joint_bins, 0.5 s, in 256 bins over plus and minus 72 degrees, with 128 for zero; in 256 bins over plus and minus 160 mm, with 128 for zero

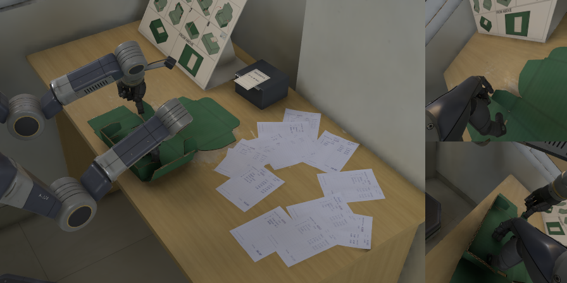R joints -10 41 5 65 34 -101 -79, 522 -37 17, 1 -1 -100, -5 100 -1, 35, tips 15 22 124, 24 72 125, 6 72 125, -10 40 66, -21 39 59. L joints -21 48 8 60 -35 -103 76, 589 141 37, -6 -15 -99, -34 -93 16, 30, tips 16 -17 107, 15 -81 108, 6 -44 74, -10 -40 66, -22 -39 60. Torso joints 493. Base. Camera 64 -1042 1060, 41 62 -67, 84 -55 0

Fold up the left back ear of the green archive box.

128 128 128 128 128 128 128 82 128 120 130 128 131 129 128 131 129 128 128 129 128 128 129 125 124 123 141 137 131 100 71 128 128 128 128 127 128 128 128 128 128 128 128 128 128 128 128 128 128 128
